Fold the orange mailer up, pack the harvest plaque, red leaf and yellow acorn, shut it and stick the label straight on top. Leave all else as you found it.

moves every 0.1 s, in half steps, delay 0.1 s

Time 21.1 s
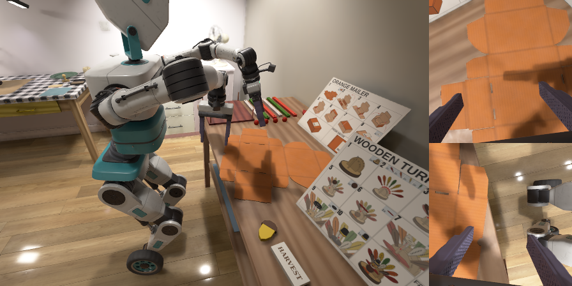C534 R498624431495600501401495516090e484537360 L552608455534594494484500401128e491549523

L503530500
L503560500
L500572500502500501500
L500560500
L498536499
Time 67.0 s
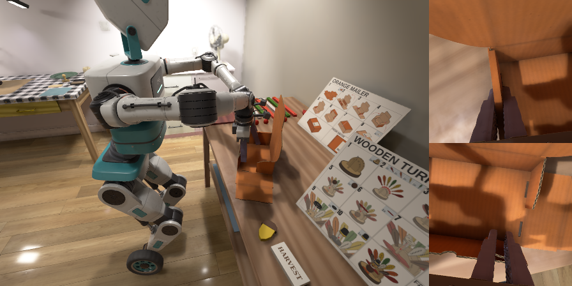C534 R531638421507600498482500402014e489551359 L554647463538592493482501402009e492565531

R509446482
R505456486
R503472492
hold
hold
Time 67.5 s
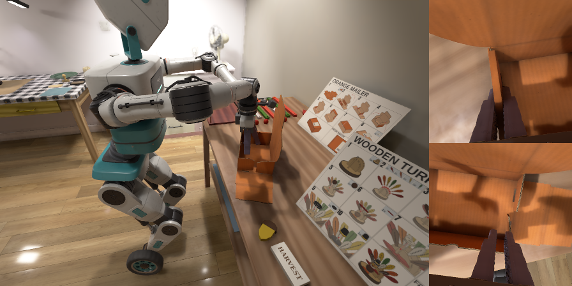C534 R532627418507600499482500402014e487548357 L554647463538592493482501402009e492565531

R501504498
hold
hold
hold
R500500477500514500540
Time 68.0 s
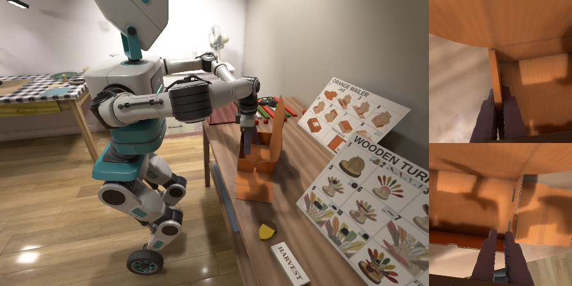C534 R532627418507600499482500402014e487548357 L554647463538592493482501402009e492565531

R498500453502530501540
R497500442500536503540e475494463
R496500444500536503540e476492469
R496500444499534502532
R497500442499534502500
